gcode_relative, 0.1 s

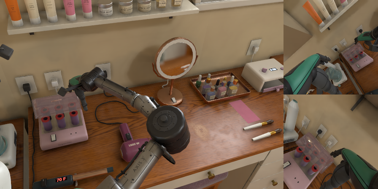R 638 -276 941, 13 4 -99, 94 30 14, 96, tips 15 -12 123, 24 104 125, 6 106 125, -10 40 66, -22 40 59. L 495 -47 1150, 0 0 -100, -100 0 0, 96, tips 15 12 123, 21 -106 124, 4 -106 125, -13 -107 122, -28 -104 102. Camera -132 -250 1627, 70 -27 -67, -33 -94 4

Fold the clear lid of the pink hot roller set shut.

T1 G91 G1 X-14.4 Y0.6 Z-6.5 A-0.1 B0.6 C-0.8 S96.0
